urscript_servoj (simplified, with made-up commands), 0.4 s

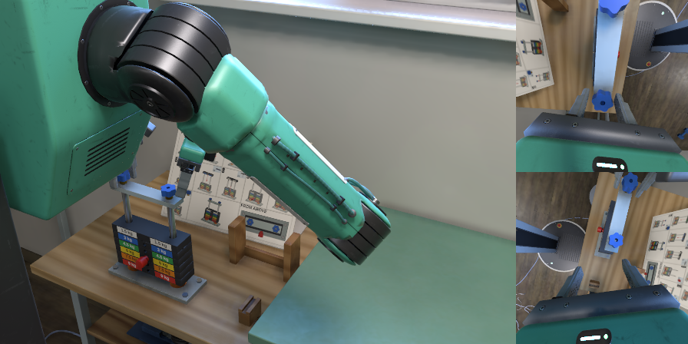R joints 31 28 -60 126 50 -92 142, 374 -19 340, -1 35 -94, 92 38 13, 75. L joints 45 48 -78 123 54 -87 -23, 400 185 278, -1 0 -100, -99 11 1, 48. Torso joints 914. Base. Camera -443 -647 920, 77 42 -48, 48 -88 -1
right: servoj([0.5497, 0.4951, -1.0501, 2.2060, 0.8757, -1.6100, 2.4826])
right: rq_move(81)
left: servoj([0.7889, 0.8336, -1.3648, 2.1471, 0.9338, -1.5215, -0.4035])
left: rq_move(143)
set_torso([0.914])
set_base([0.000, 0.000, 0.0000])

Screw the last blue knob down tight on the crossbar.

right: servoj([0.5515, 0.4942, -1.0491, 2.2079, 0.8773, -1.6129, 2.4845])
left: servoj([0.6625, 0.8105, -1.2126, 2.1522, 0.8905, -1.6018, 0.4435])
set_torso([0.913])
